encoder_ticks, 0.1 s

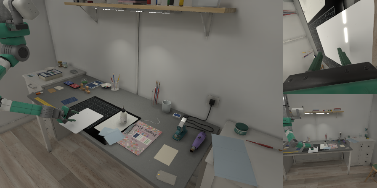R joints 64 70 -127 110 114 -29 15, 345 150 63, -1 81 -59, 1 -59 -81, 49. Torso joints 258. Base. Camera 1364 -378 811, -55 70 -46, 78 63 3
2779,2839,605,3296,3346,1716,2222,49,258,0,0,2048

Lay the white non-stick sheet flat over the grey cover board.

2863,2830,624,3270,3386,1621,2133,49,258,0,0,2048
